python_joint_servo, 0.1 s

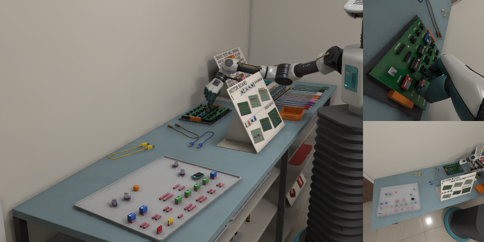R joints 32 61 62 82 -71 -78, 490 -640 44, 25 -25 -94, 72 70 0, 4, tips 17 34 124, 15 61 125, 7 45 63, -10 43 56, -22 42 51. Torso joints 280. Base. Camera 1346 1554 722, -28 -91 -31, -95 30 0
arm.servo_j([0.558, 1.072, 1.084, 1.434, -1.246, -1.356])
arm.gripper.move(0.004)
arm.move_thumb(0.017, 0.034, 0.124)
arm.move_index(0.015, 0.061, 0.125)
arm.move_middle(0.007, 0.045, 0.063)
arm.move_ring(-0.010, 0.043, 0.056)
arm.move_little(-0.022, 0.042, 0.051)
torso.move(0.280)
base.move(0.000, 0.000, 0.000)

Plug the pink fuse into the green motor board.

arm.servo_j([0.557, 1.059, 1.067, 1.429, -1.239, -1.371])
arm.gripper.move(0.000)
arm.move_thumb(0.020, 0.065, 0.109)
arm.move_index(0.022, 0.031, 0.110)
arm.move_middle(0.007, 0.046, 0.063)
arm.move_little(-0.021, 0.042, 0.051)
